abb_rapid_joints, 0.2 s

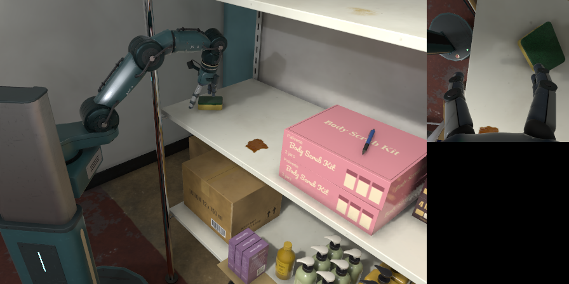R joints 62 -5 36 61 14 89 -29, 375 -407 608, 14 21 -97, 88 -48 2, 106, tips 0 -63 122, 10 62 123, -10 62 123. Torso joints 684. Camera -814 -567 1174, 84 8 -53, 10 -99 0
MoveAbsJ [62.0,-5.4,35.9,61.3,13.5,88.7,-29.3], vmax, fine, tool0;
g_MoveTo 105.9;
Set_thumb [0.0,-63.5,122.3];
Set_index [9.7,62.4,123.3];
Set_middle [-9.7,62.4,123.3];
Set_torso [684.1];

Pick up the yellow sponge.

MoveAbsJ [58.9,-2.1,37.0,59.8,16.8,85.1,-12.1], vmax, fine, tool0;
Set_index [9.7,62.3,123.3];
Set_middle [-9.7,62.3,123.3];
